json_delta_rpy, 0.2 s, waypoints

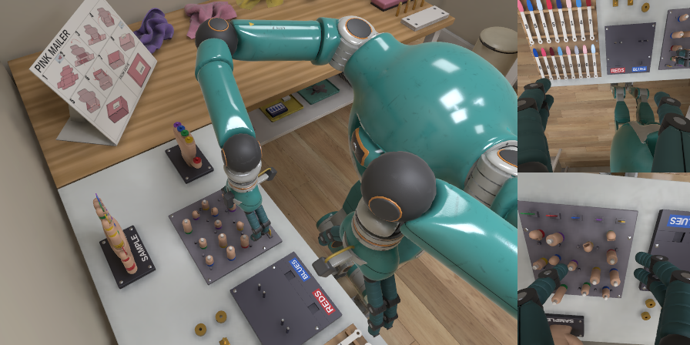R 462 -28 93, -1 -2 -100, -24 97 -1, 86, tips 0 -55 145, 12 47 147, -12 47 147. L 411 255 303, 0 0 -100, 0 -100 0, 126, tips 0 75 145, 12 -74 147, -12 -74 147. Base. Camera 641 397 851, -28 -55 -79, -90 44 1

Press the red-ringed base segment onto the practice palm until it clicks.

{"right": {"position": {"x": 9.0, "y": 12.4, "z": -17.0}, "rotation": {"roll": -0.1, "pitch": -0.5, "yaw": 1.5}, "grip": 0.54, "thumb": {"thumb_x": 0.0, "thumb_y": 8.0, "thumb_z": 0.0}, "index": {"index_x": 0.0, "index_y": -12.0, "index_z": 0.0}, "middle": {"middle_x": 0.0, "middle_y": -12.0, "middle_z": 0.0}}, "left": {"position": {"x": -0.4, "y": -0.1, "z": -1.6}, "rotation": {"roll": 0.0, "pitch": 0.1, "yaw": 0.0}}, "base": {"forward": 0.0, "left": -0.1, "turn_left": 0.0}}
